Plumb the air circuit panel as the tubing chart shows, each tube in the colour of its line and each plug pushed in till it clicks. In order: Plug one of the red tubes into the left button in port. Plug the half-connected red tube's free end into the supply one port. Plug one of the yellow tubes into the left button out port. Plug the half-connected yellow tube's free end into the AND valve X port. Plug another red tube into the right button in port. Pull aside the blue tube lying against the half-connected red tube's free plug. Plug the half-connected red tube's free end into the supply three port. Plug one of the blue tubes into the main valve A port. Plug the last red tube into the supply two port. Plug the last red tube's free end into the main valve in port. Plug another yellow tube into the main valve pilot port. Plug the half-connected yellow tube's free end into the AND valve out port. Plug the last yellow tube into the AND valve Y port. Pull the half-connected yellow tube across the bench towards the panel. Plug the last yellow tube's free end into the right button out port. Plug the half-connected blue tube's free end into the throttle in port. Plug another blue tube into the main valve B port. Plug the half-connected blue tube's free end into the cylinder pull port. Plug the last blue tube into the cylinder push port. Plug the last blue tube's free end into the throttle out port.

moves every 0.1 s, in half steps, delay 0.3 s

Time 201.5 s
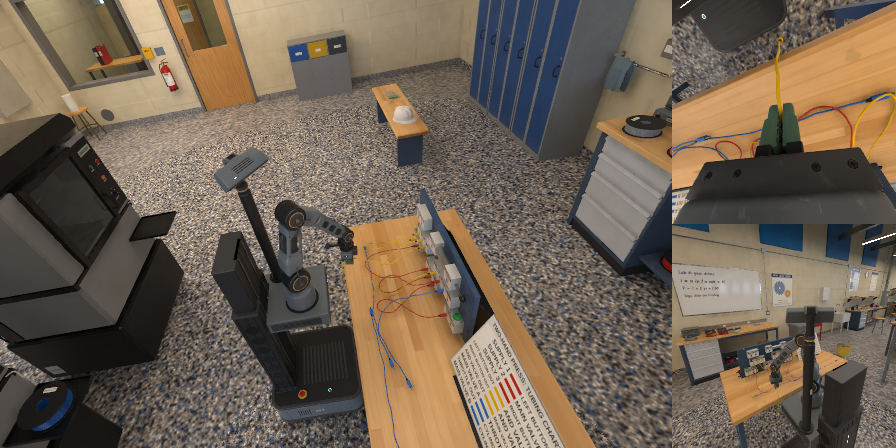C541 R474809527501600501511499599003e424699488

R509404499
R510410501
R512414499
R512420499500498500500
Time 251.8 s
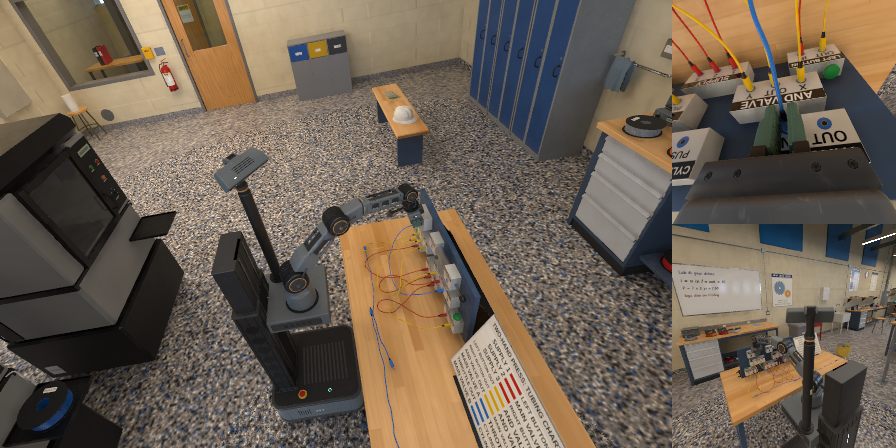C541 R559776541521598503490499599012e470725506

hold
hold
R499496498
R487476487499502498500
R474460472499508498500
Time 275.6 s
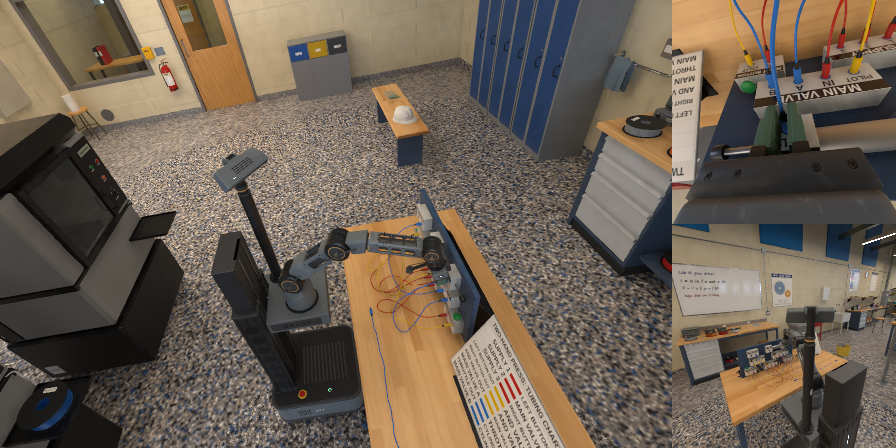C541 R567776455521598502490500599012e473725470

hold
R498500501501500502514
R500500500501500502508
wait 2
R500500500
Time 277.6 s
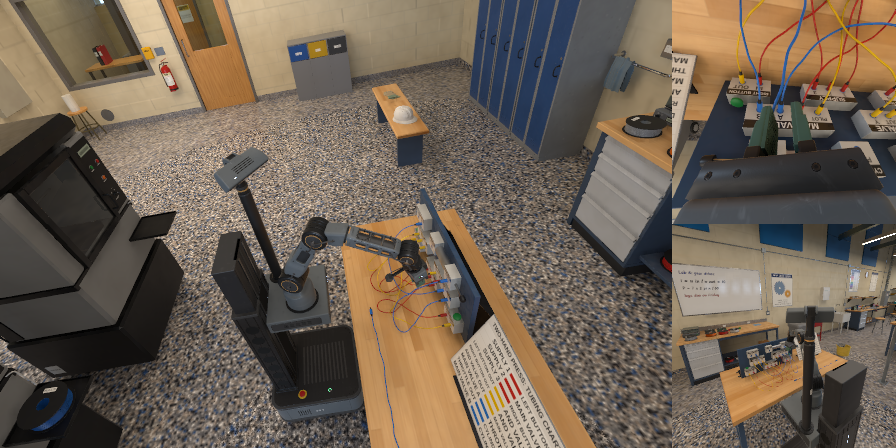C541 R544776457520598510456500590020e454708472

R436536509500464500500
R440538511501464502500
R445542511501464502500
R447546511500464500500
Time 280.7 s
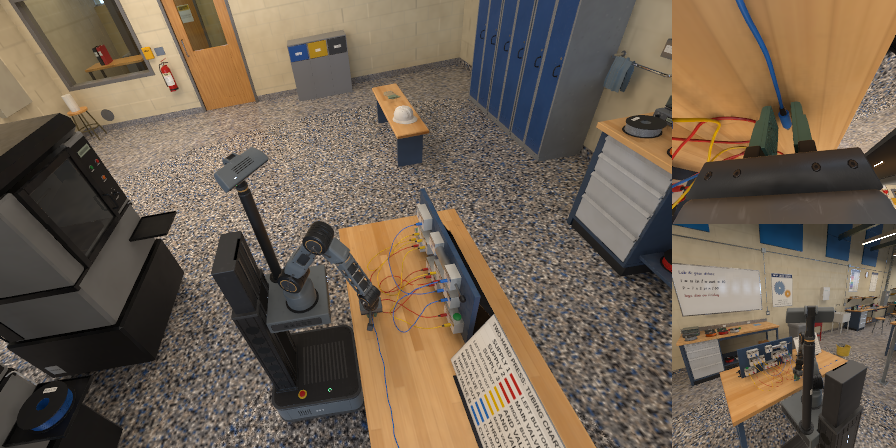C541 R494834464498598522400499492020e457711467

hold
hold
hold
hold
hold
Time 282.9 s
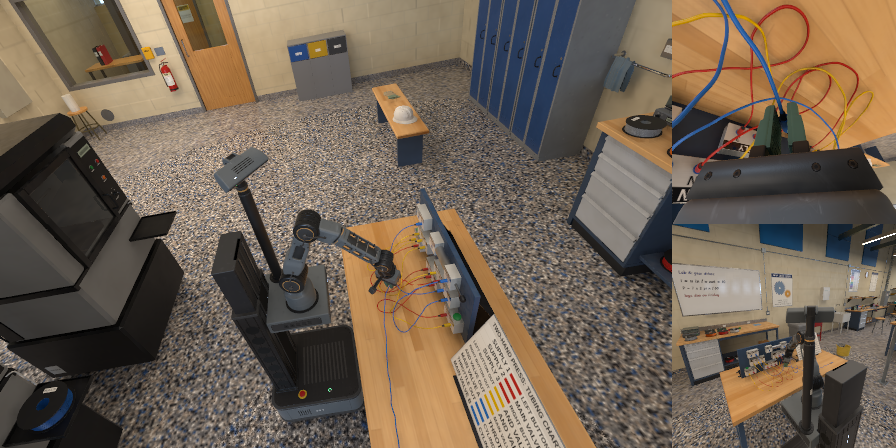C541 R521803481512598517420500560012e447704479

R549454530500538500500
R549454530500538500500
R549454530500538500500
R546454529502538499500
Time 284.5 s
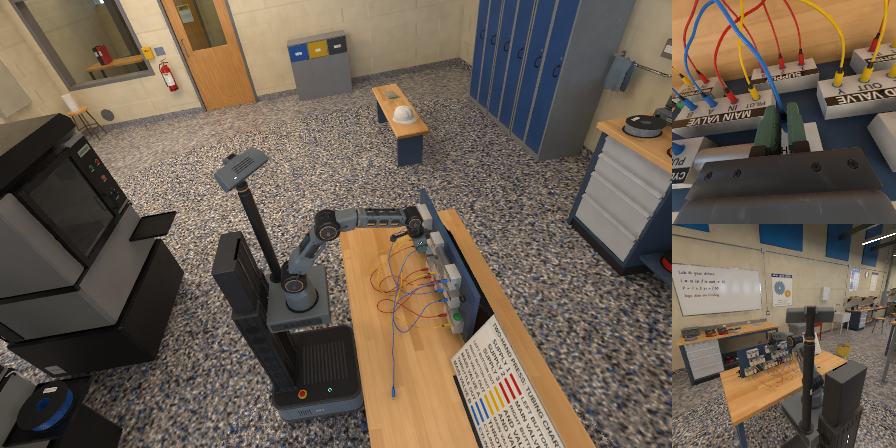C541 R557776500521598503490500599012e463714488

hold
R507498507
R512496511499500498500
R514498510
R512500504
R516500502
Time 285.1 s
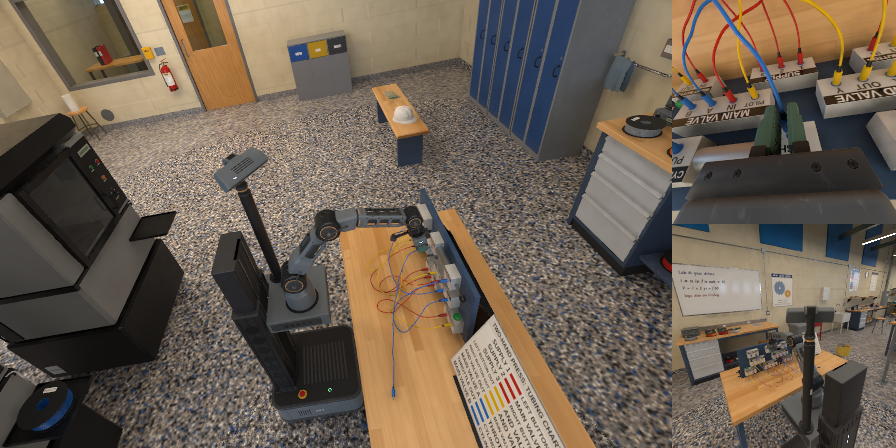C541 R558776501521598503490500599012e464715488

R517500501
R521498503
R523498502
hold
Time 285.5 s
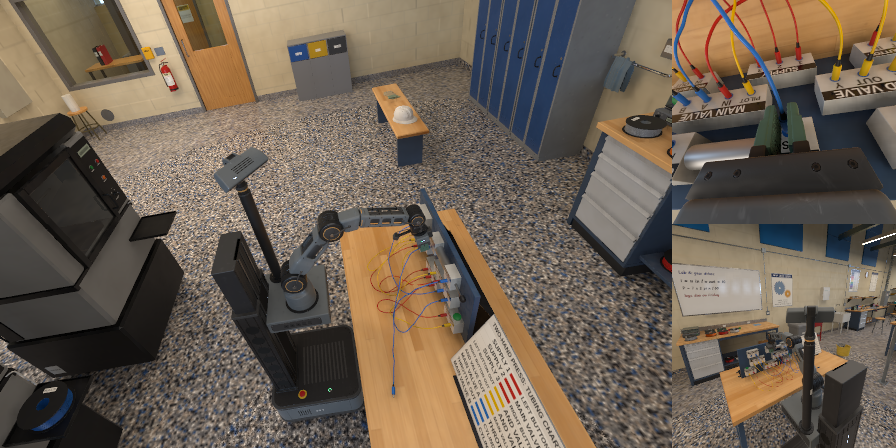C541 R561776502521598502490500599012e467717489

hold
R504498499
R498498501
R497498499
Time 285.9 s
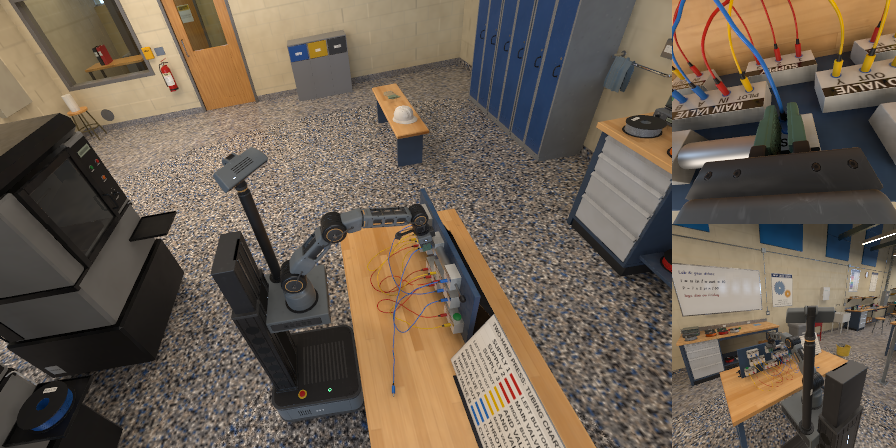C541 R562776502520598502490500599012e469719489

hold
hold
R500498500500500500515
R500498500500500500508
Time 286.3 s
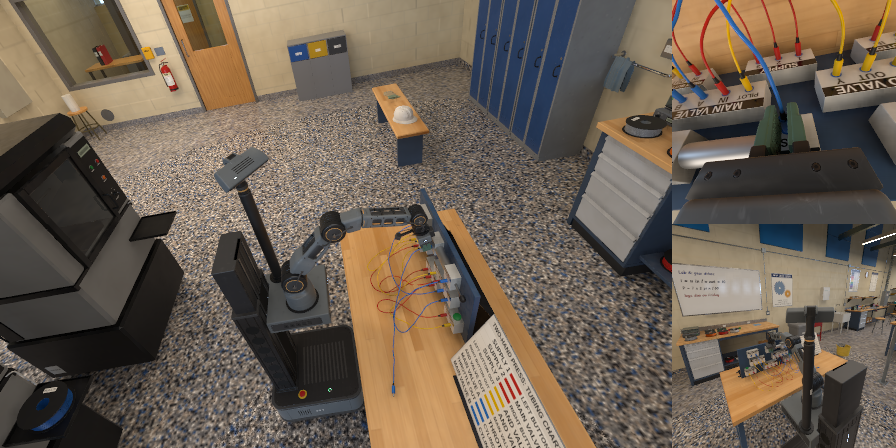C541 R562776502522598502490500599012e468718489

hold
hold
R502500499
hold
R500500500
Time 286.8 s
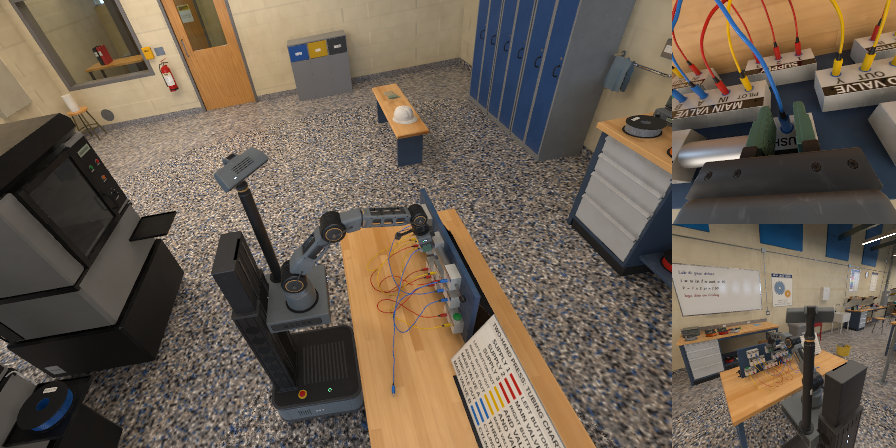C541 R562775502522598502490500599020e468718489

R497496499
R484478491500504500500
R473464477500510500500
R465482451500522500500
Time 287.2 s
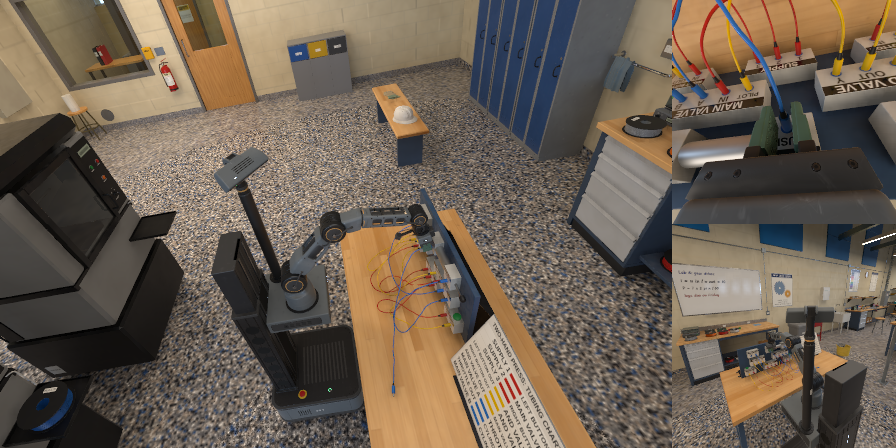C541 R562775502521598502490500599020e468718489

R467514428500532500500
R466528417500536500500
R466524417500536500500
R464514418500536500500
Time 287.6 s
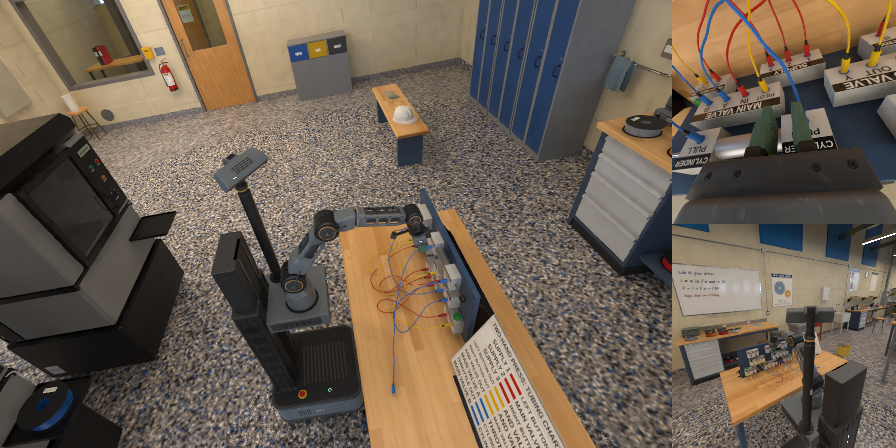C541 R556773492522598499505500600020e461713486

R466508417501536502500
R466502417500538500500
R467500418498538501500
R467498418498536501500
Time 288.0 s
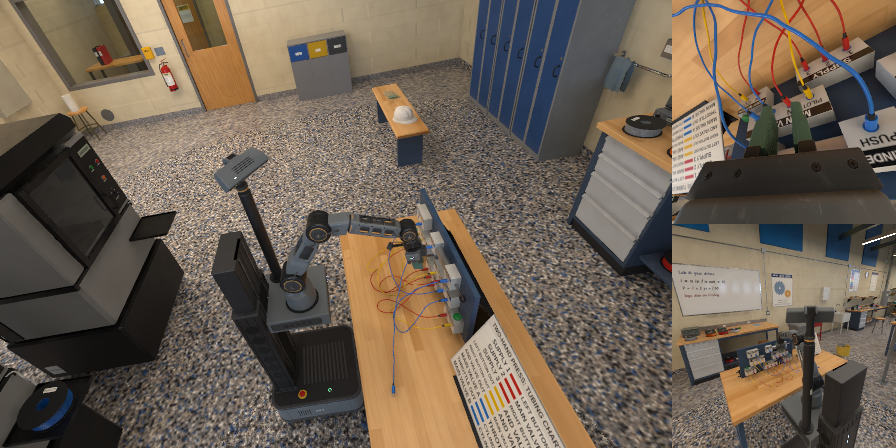C541 R548776474521598494532499595020e455709480

R466496417500536500500
R464498418500538500500
R467498418500538500500
R467498418498536501500
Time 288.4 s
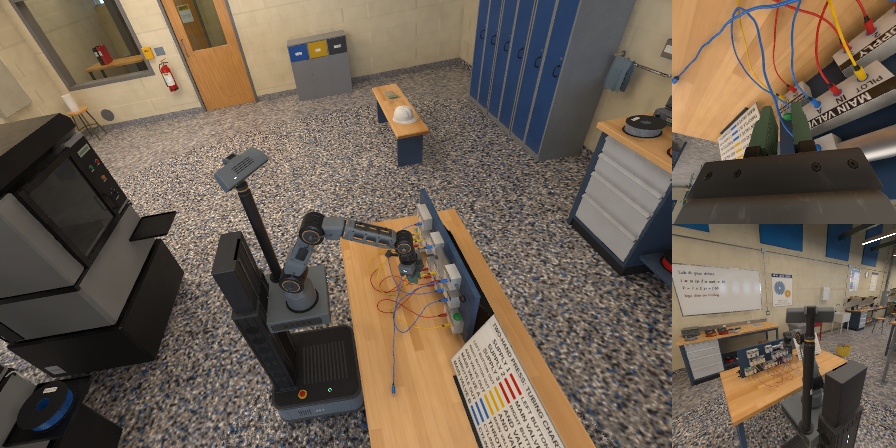C541 R542776458519598488554500584020e452707477

R466498417498536501500
R464498418500536500500
R464498418500538500500
R467498418500538500500
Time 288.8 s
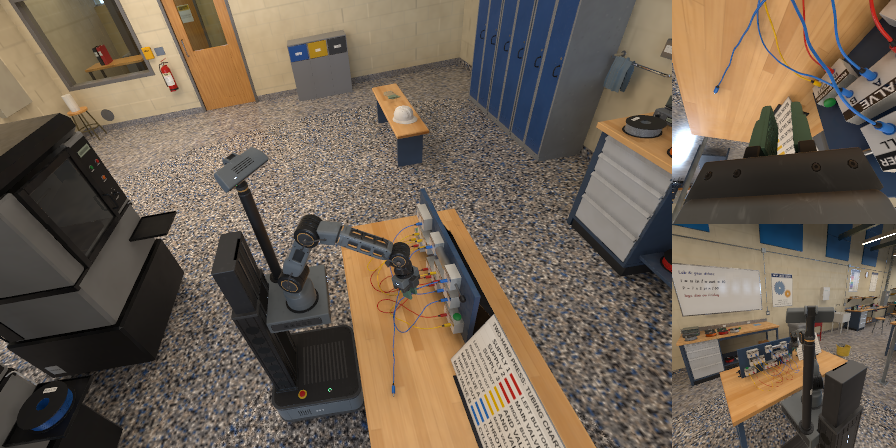C541 R533776438514598483577500563020e448706472

R467500418498536501500
R464500418498536501500
R466498420500536500500
R467498418500536500500
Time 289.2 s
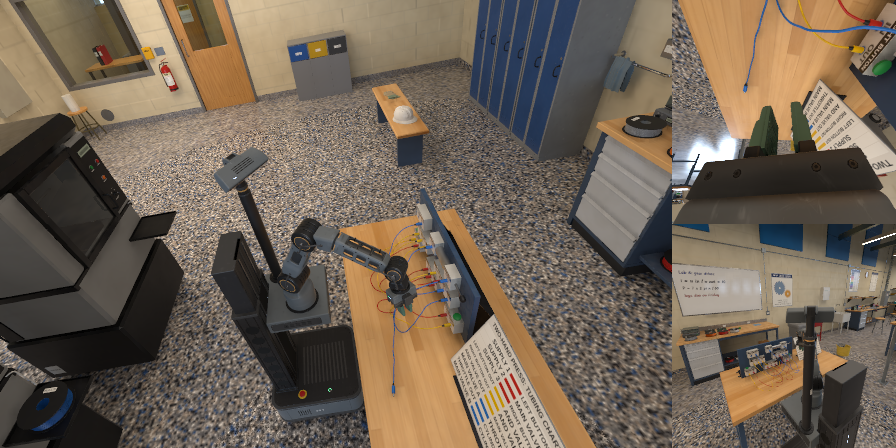C541 R527775422510598481591499542020e447706468

R467502418500538500500
R464510418500538500500
R466522420498536501500
R469544425498534501500
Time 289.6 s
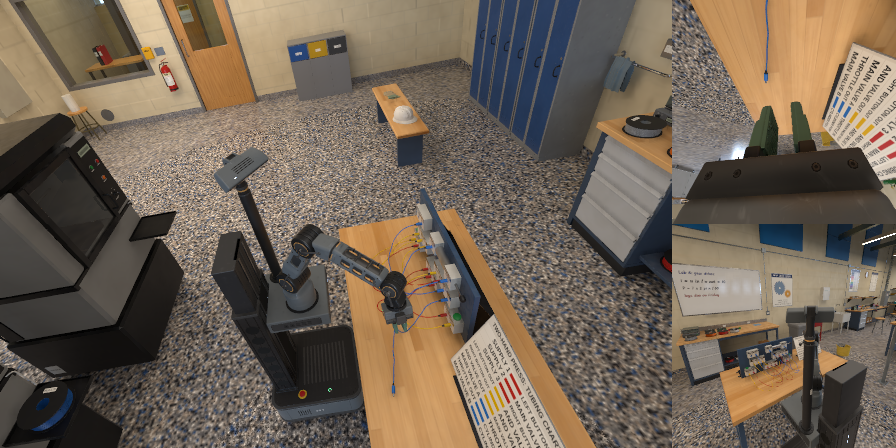C541 R519775405504598479599500516020e448708462

R473566434500530500500
R478586450500522500500
R485598467498516501500
R492606484
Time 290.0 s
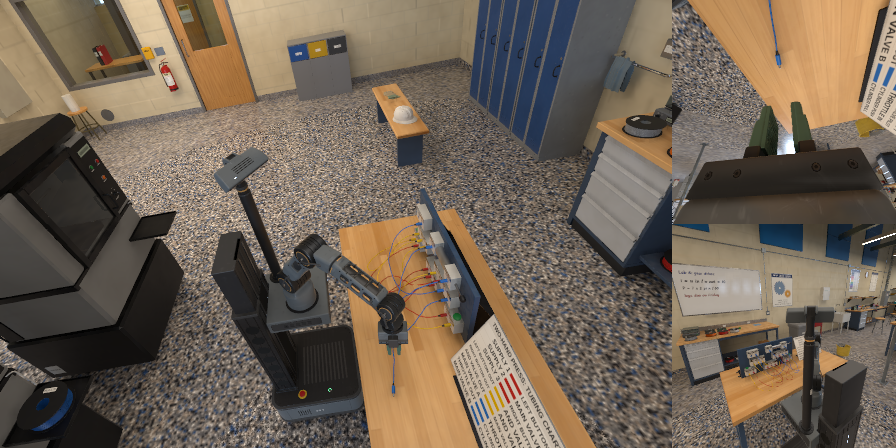C541 R512782388498598479599500489020e450712453

R496606493499502498500
R499598498
R500584500500500500500
R501562502
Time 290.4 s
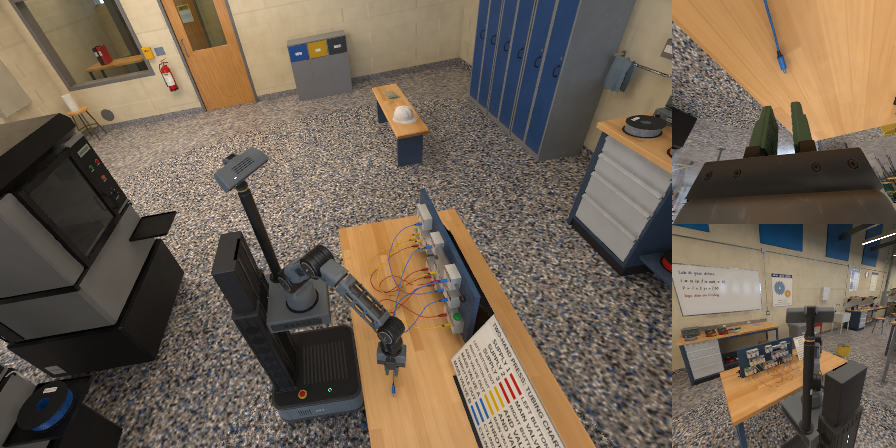C541 R509807381496598479598500479020e456721444

R501540502
R501520502
hold
hold
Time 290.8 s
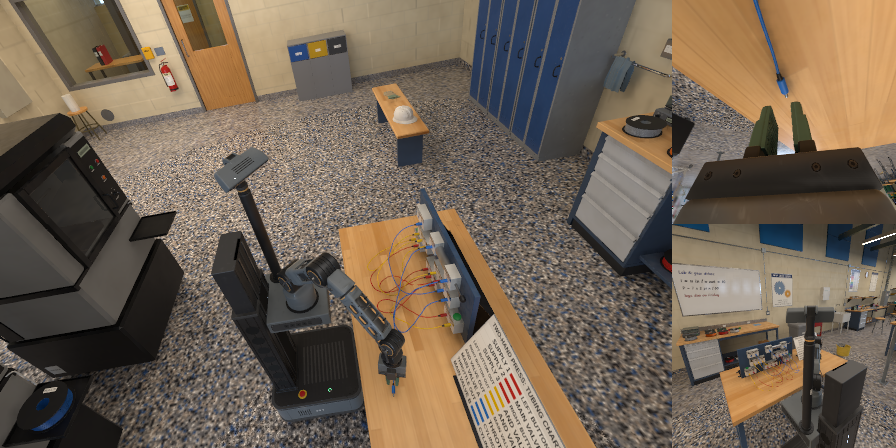C541 R509820381495598479598500479020e459725441

hold
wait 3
R498524504500490500500
R497550507500482500500
R498558504500484500500
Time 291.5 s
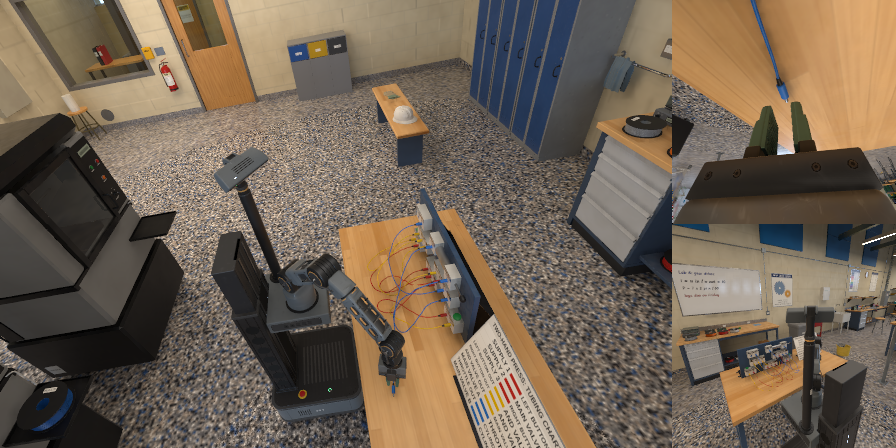C541 R509822381496598479598500479020e460726441

R499552503500490500500
R499538503
R500524500
R500510500
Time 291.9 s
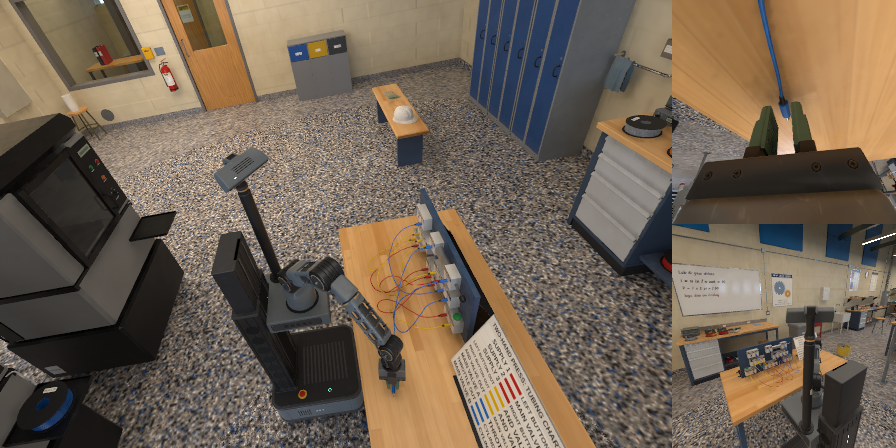C541 R509833382498598479599500490020e462730438

hold
hold
R500504500500500500480
hold
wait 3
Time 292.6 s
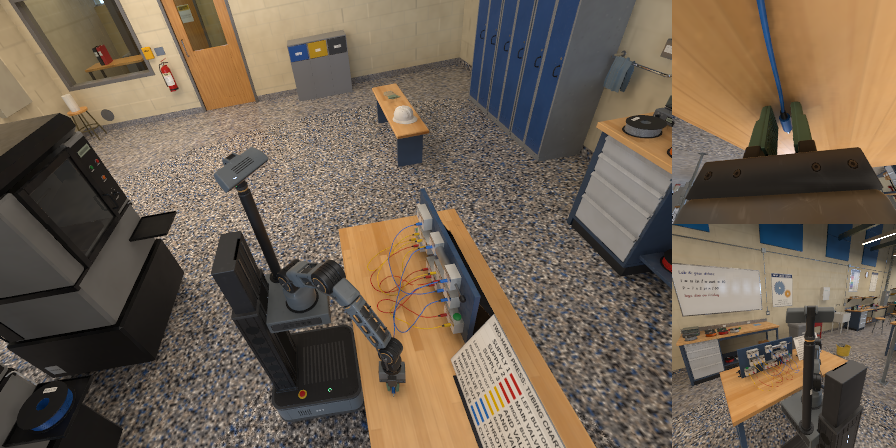C541 R509835383498598479600500490020e463732438

hold
hold
hold
R500474507499498498500
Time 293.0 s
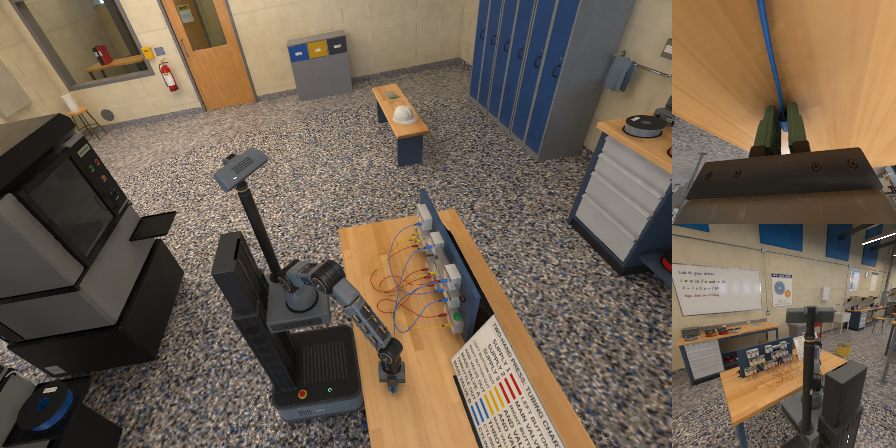C541 R509835383498598479600500490012e463732438

R496444519499494498500
R487428549500484500500
R482432577501474502500
R481436590501470502500
R478438594501470502500
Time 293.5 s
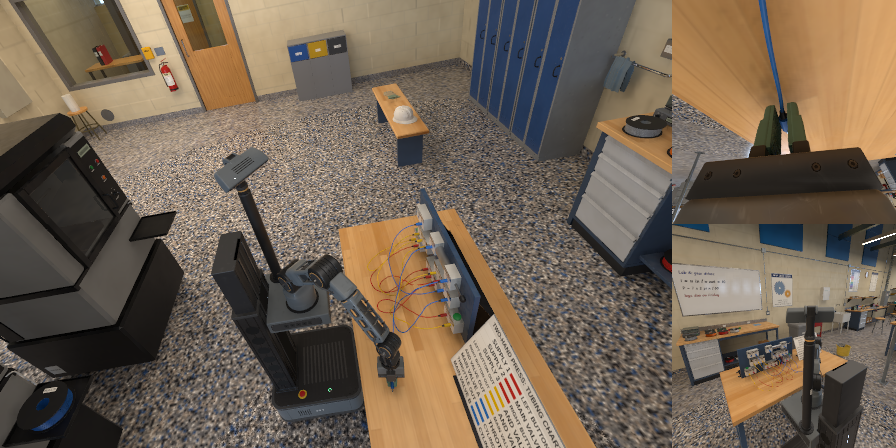C541 R508828386500598478600499494012e460727440

R478438594500470500500
R478438594500470500500
R478440594501470502500
R481440594501470502500
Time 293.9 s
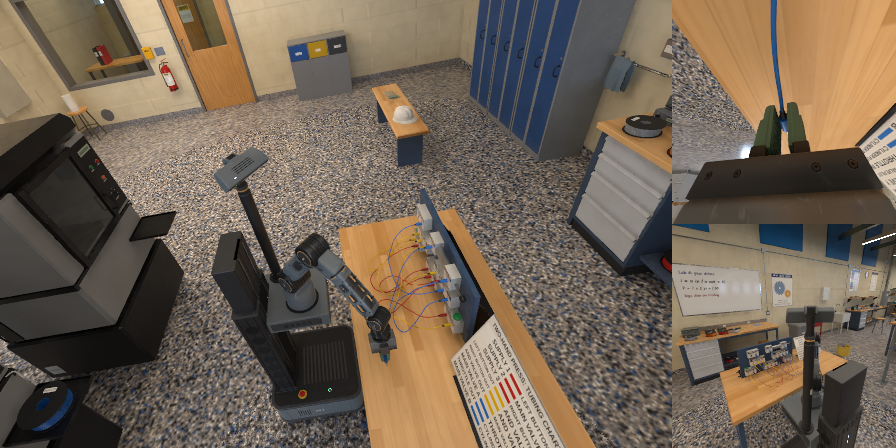C541 R503812407505597478598499519012e448709458

R485442597503470501500
R490446600503468501500
R498448602501468502500
R505452605501468502500
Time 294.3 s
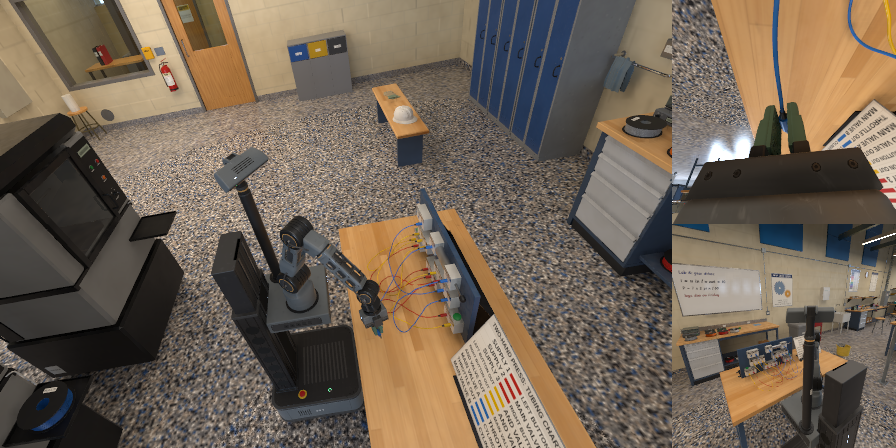C541 R499799428509597480591500540012e434701472

R512458605503468501500
R519462605503468501500
R528466606501468502500
R533472608500468500500
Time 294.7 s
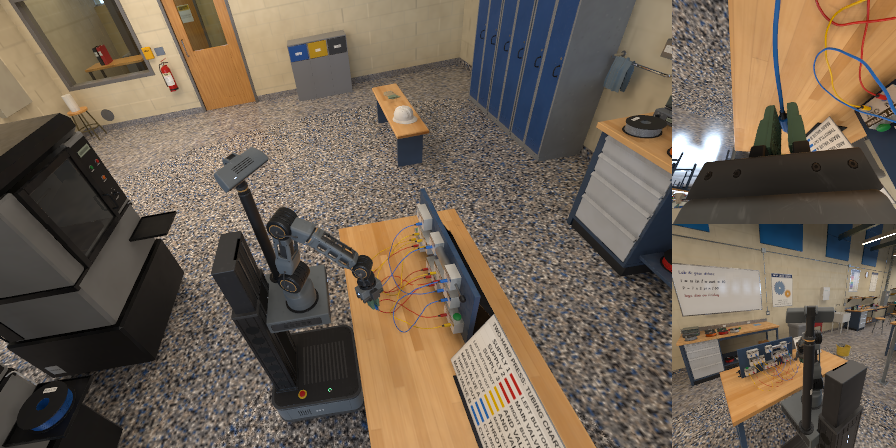C541 R499790447513598482581500559012e424699479

R541478608502470499500
R547480606503470501500
R550484604503470501500
R554488603502472499500
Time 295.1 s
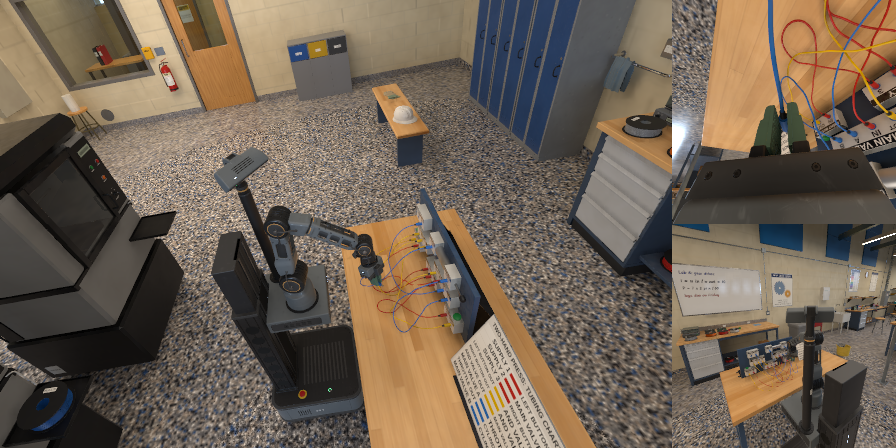C541 R507782473517598486563500578012e421698482

R554490603500472500500
R554490603500470500500
R554490603502470499500
R554490603502472499500
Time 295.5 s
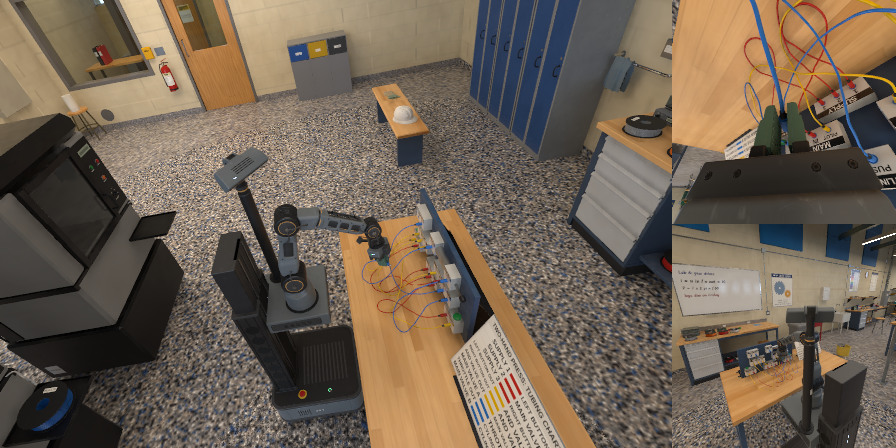C541 R518779495519598490545501589012e431700485

R556490602502472499500
R554490603503472501500
R554490603501472502500
R556490605500470500500
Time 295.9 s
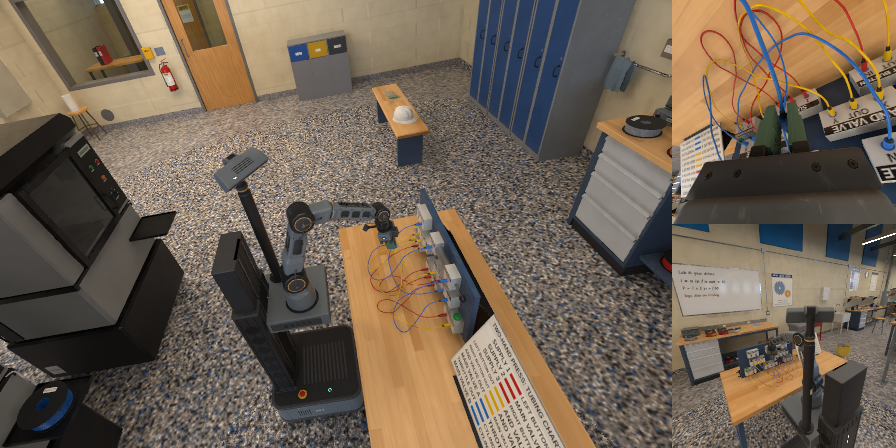C541 R528777514521598494528500596012e439702490

R554490603502470499500
R553490597502472499500
R546496573502476499500
R538502547502482499500
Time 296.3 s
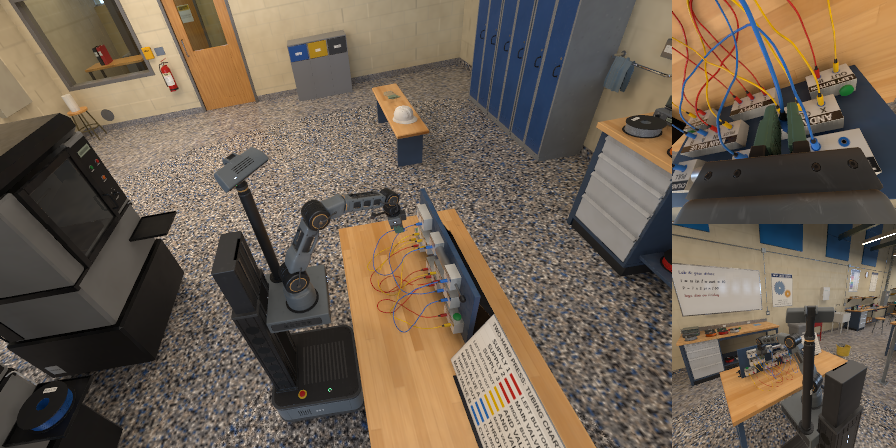C541 R539775536521598498506500600012e452709499

R534506523502490499500
R533510509
R521508503
hold
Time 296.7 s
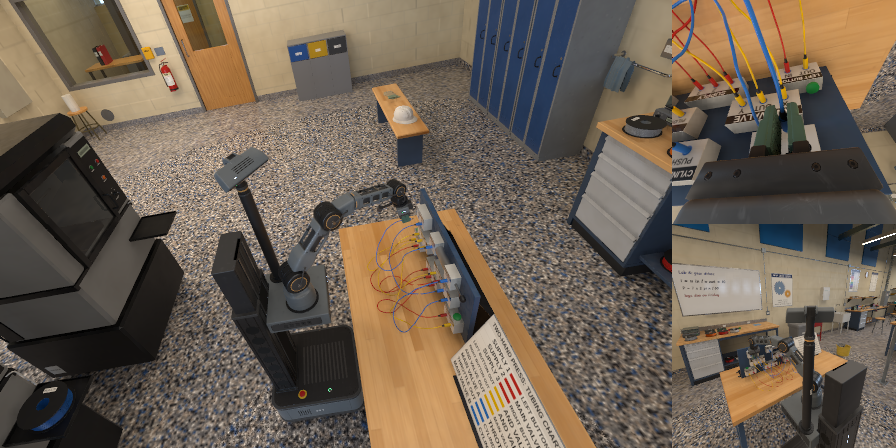C541 R549774550521598502490500600012e463719508

hold
hold
hold
hold
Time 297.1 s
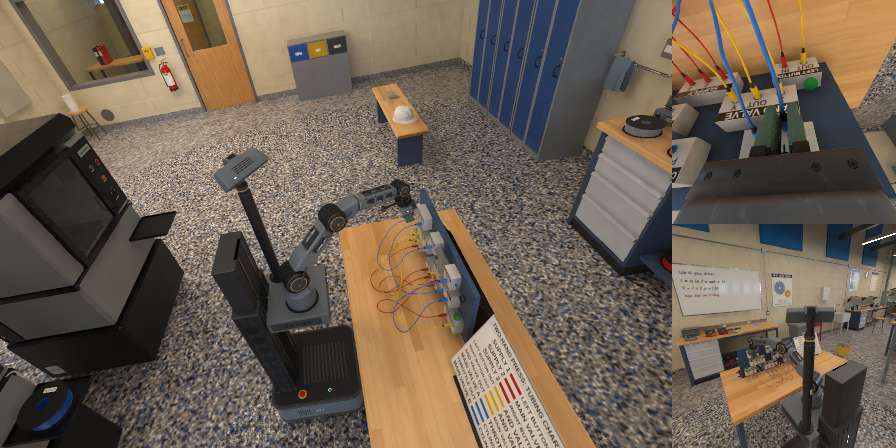C541 R552776551521598503490499599012e467723509

hold
R506500506
R512500511498500501500
R514500510
R513500506
R516498502
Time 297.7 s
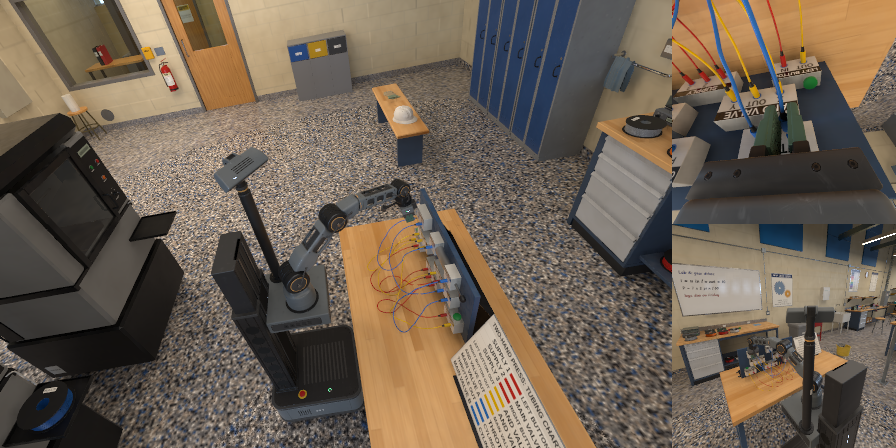C541 R553776552521598502490500599012e468726510

R517500501
R521500503
R523500502
R521500503
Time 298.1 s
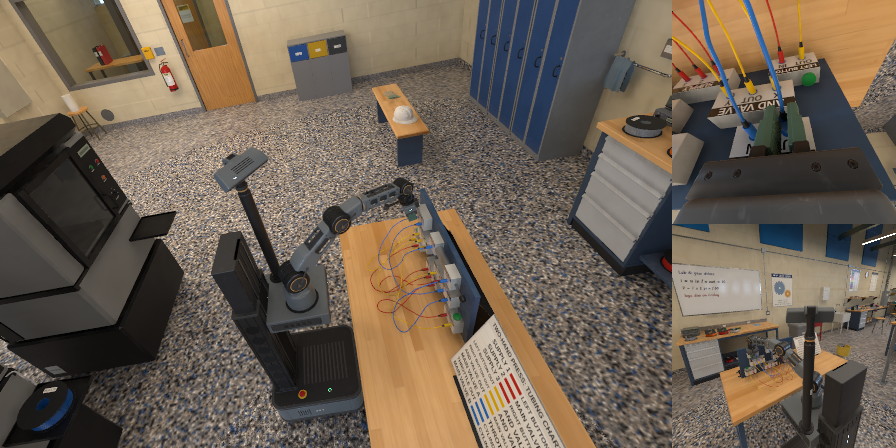C541 R556776553520598502490500600012e471729512

R511500502
R506500501
R498500501
hold
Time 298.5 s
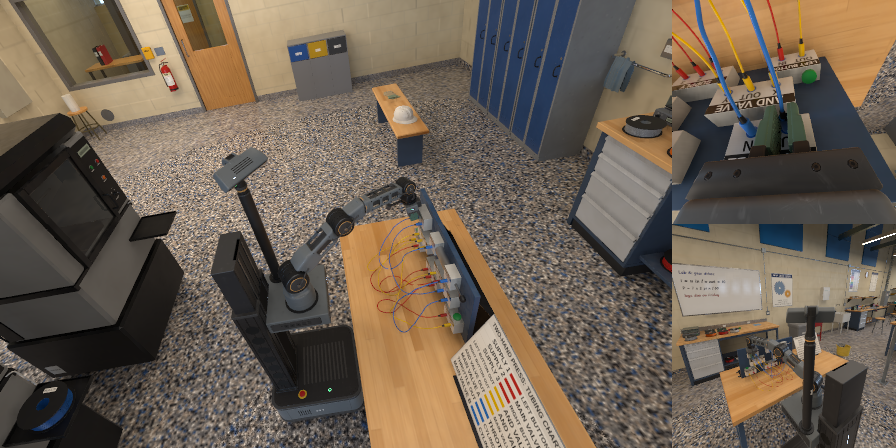C541 R558776553519598501490501600012e474733513

hold
hold
R500500500500500500514
R500500500500500500508
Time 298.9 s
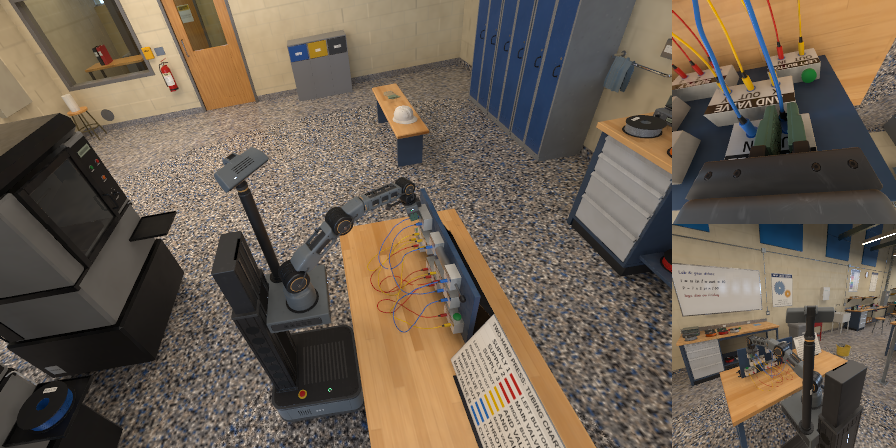C541 R558776553521598502490500600012e473731512

hold
hold
hold
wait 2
R499496498500500500520
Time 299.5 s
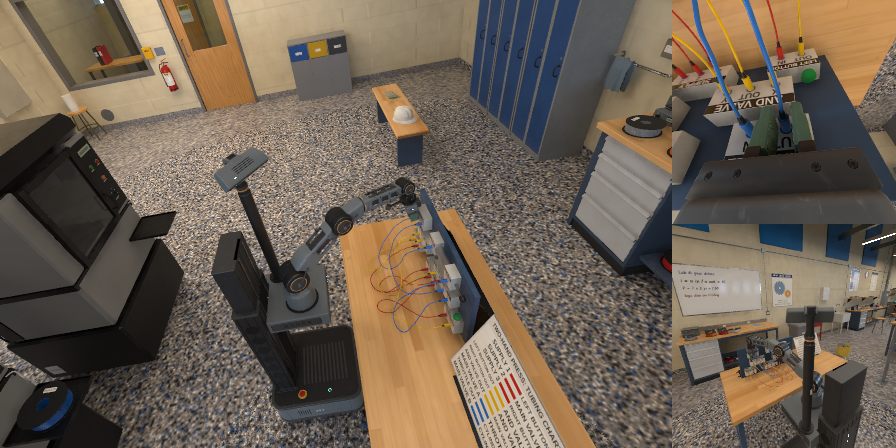C541 R558776553521598502490500599020e473731512

R485474496499500498500
R469454489501500497500
R448452472503500493500
R431466455501500490500
R419472443501500487500
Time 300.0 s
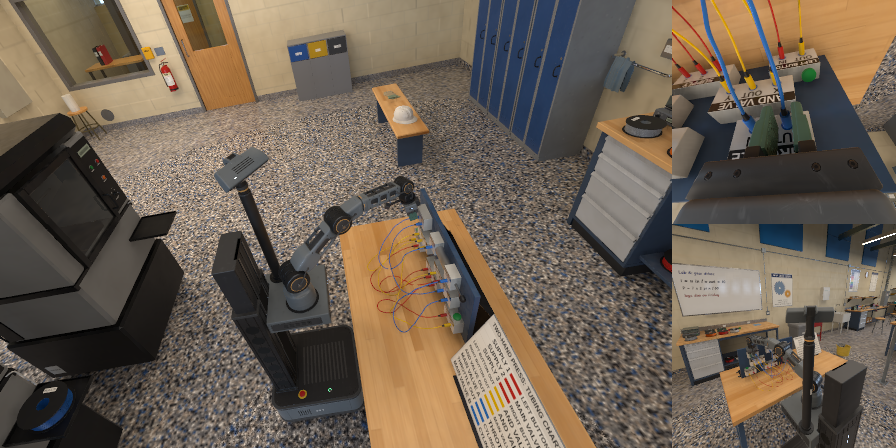C541 R555771552522598502490500599028e469726511

R416476443501500487500
R417480440501500487500
R418480439499500488500
R417478440499500488500
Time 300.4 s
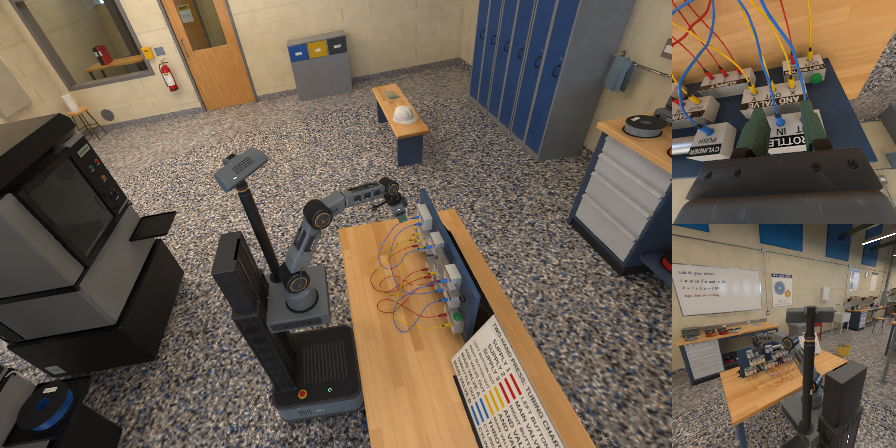C541 R541765543530595503490500599040e454711503

R418478442502500489500
R418480439502500489500
R420480441499500488500
R426480446501500490500
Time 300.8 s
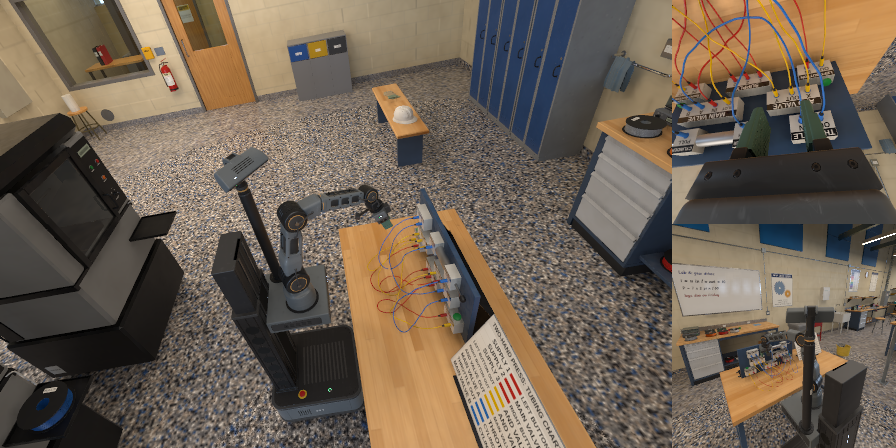C541 R523760530540592504490500599040e432700490

R436482454501502490500
R452488465500502493500
R468492478
R485496488500500500500
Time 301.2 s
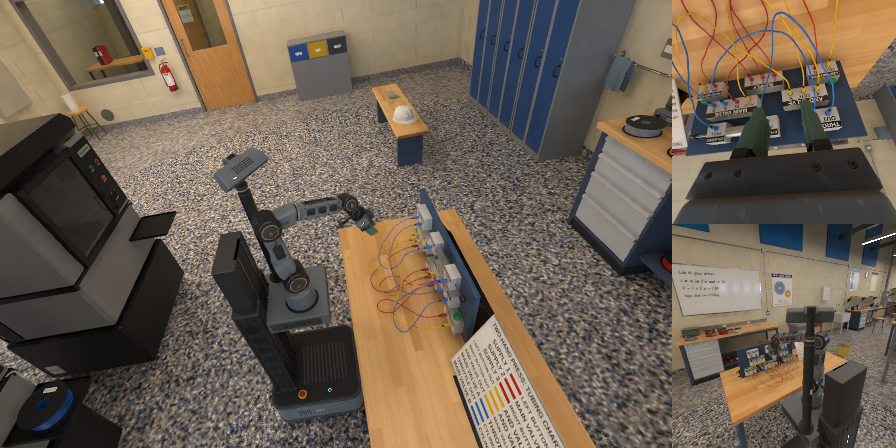C541 R504755516549587506490500599040e404699476

hold
hold
hold
hold
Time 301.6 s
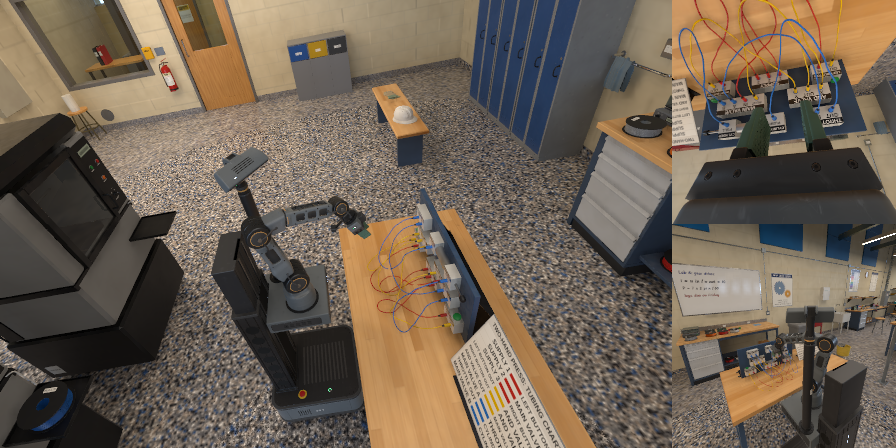C541 R500754513551586506490499599040e399701474

hold
hold
hold
hold
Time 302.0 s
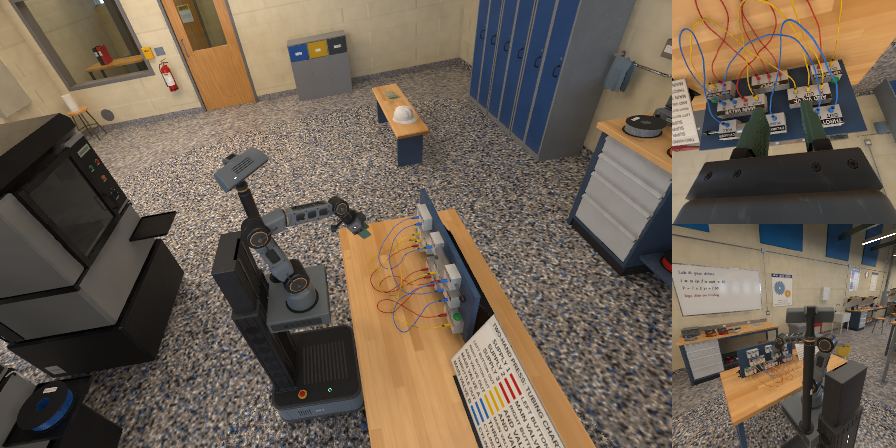C541 R500754513550586506490500599040e399701474

hold
hold
hold
hold
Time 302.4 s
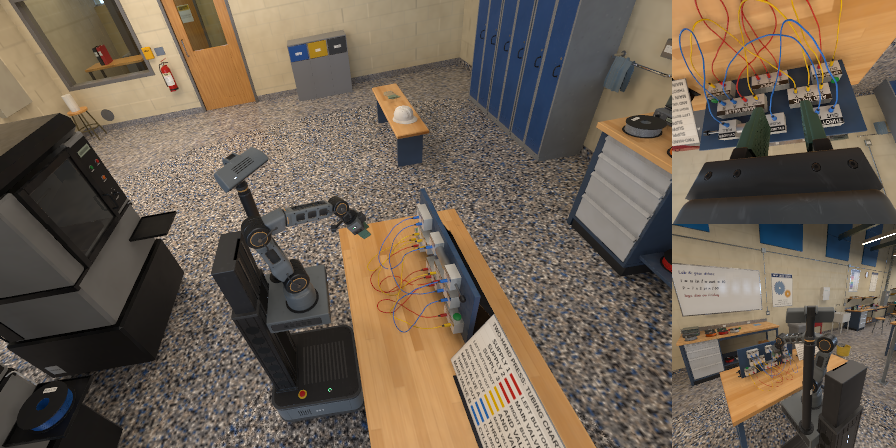C541 R500754513550586506490500599040e399701474

done
